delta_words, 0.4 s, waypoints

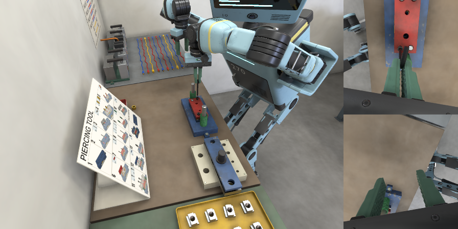R 25 465 1032, 0 100 -1, 75 0 66, 50. L 83 508 805, 0 100 -8, -100 0 1, 5. Camera 681, -5 66 75, 100 7 0

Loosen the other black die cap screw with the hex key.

R right 0 L right 2 up 45 near 17 cw 3 close 5
